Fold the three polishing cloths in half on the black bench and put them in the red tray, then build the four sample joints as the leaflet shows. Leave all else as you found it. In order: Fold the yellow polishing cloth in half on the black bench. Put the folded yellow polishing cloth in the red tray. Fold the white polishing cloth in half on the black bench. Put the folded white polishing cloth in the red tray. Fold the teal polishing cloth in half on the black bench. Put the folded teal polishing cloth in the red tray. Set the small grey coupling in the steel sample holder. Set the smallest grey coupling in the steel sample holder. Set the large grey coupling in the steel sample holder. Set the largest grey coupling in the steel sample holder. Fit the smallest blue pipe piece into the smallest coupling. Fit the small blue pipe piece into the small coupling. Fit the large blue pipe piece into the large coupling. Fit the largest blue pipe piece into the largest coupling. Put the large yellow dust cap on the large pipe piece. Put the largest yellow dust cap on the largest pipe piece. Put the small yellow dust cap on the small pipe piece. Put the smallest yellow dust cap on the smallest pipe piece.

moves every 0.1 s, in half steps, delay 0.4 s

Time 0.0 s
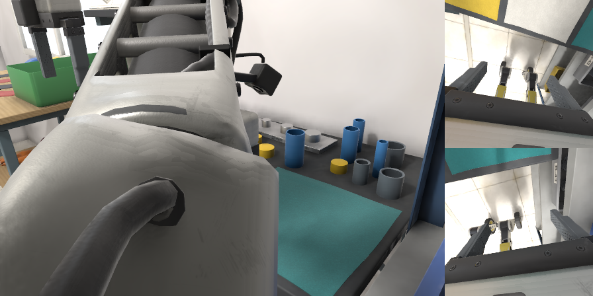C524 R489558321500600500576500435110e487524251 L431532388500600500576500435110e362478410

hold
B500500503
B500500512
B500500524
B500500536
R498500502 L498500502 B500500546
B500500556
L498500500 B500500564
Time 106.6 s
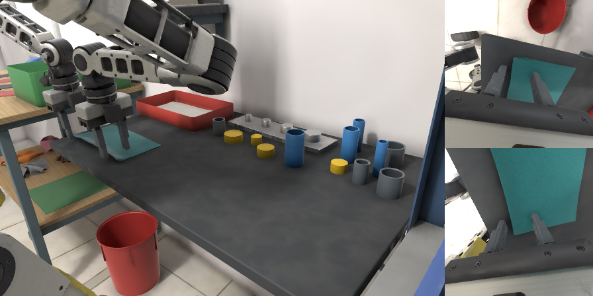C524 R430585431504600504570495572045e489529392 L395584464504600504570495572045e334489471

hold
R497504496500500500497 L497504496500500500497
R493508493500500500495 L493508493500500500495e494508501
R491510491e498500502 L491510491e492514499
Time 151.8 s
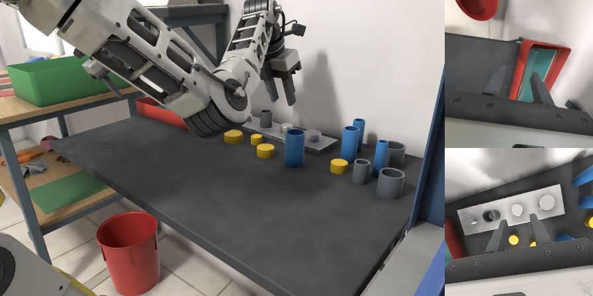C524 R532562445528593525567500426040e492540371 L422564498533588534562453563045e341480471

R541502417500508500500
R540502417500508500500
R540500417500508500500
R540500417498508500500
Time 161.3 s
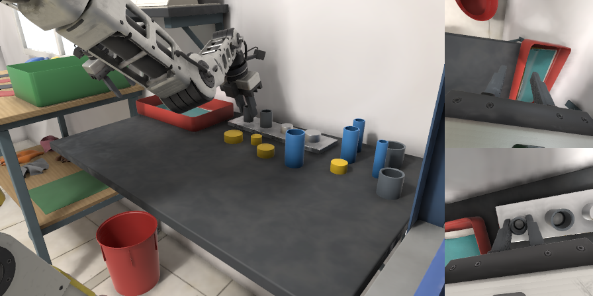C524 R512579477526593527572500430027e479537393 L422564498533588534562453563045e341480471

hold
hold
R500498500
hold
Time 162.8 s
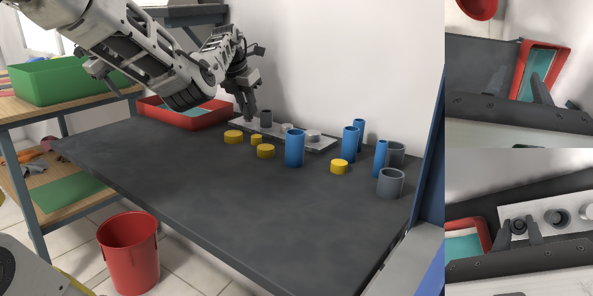C524 R512576477526593527572500430027e480536393 L422564498533588534562453563045e341480471

hold
hold
hold
R500506500
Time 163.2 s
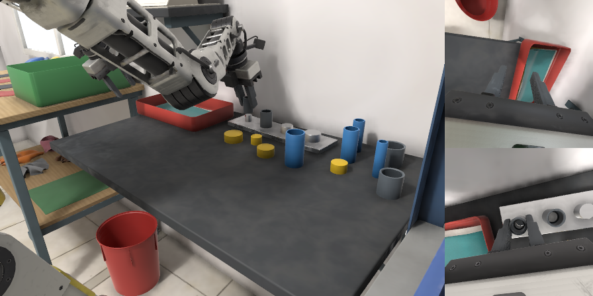C524 R512572477526593527572500430027e480535394 L422564498533588534562453563045e341480471

R500512500
R500514500
R500514500
R500512500
R500512500
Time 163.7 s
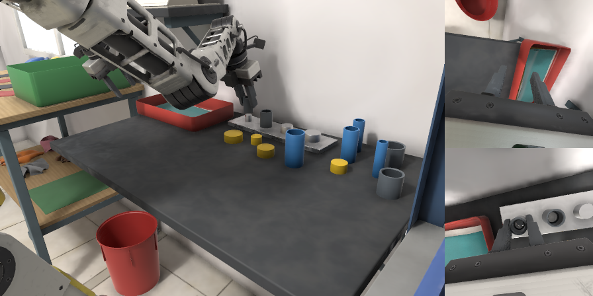C524 R512573477526593527572500430027e480535394 L422564498533588534562453563045e341480471

R500512500
R500514500
R500514500
R500514500
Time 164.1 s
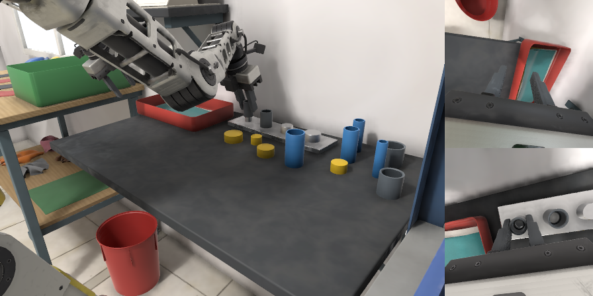C524 R512576477526593527572500430027e480536393 L422564498533588534562453563045e341480471

R498514498
R498516498500500502500
R497520496498500502500
R497526496496500503500
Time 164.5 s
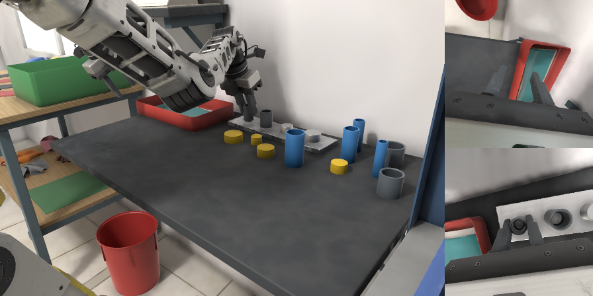C524 R512579477526593527572500430027e479536393 L422564498533588534562453563045e341480471

hold
R497526494
hold
hold
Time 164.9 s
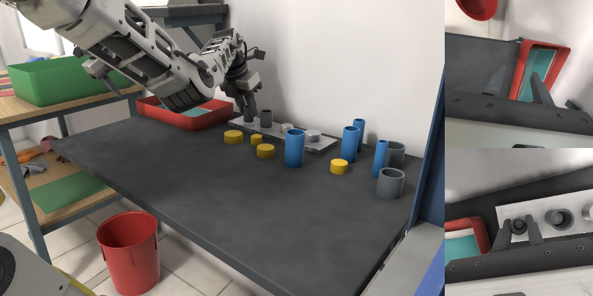C524 R512579477527592527572500430027e479536393 L421564498533588534562453563045e341480471

R497520496
R498514498
R498508498498500500500
R500502500500500500513
hold
R500500500
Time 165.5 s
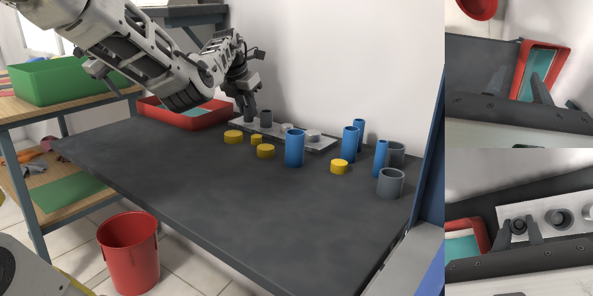C524 R512579477526592527572500430027e479537393 L421564498533588534562453563045e341480471

hold
hold
hold
R500476500
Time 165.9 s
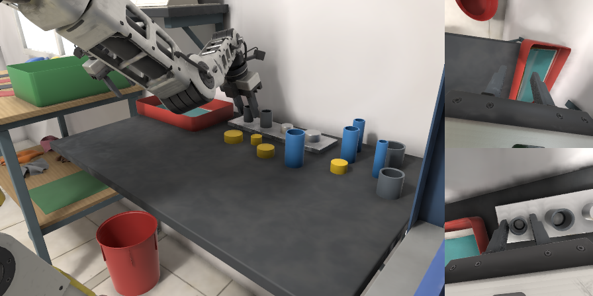C524 R512580477527593527572500430040e479537393 L422564498533588534562453563045e341480471

R500452500
R500442500
R502446498
R512456484e521490493
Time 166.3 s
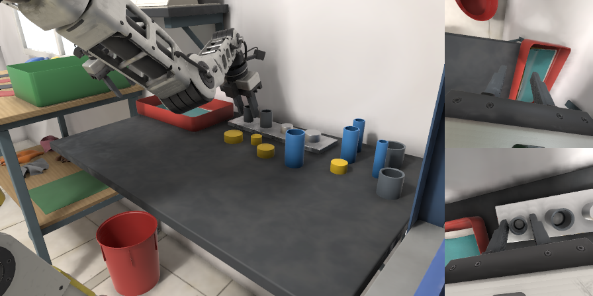C524 R512579477526593527572500430040e479537393 L422564498533588534562453563045e341480471

R523468464
R535484440500502500500
R546496420500506500500
R553502411498508500500
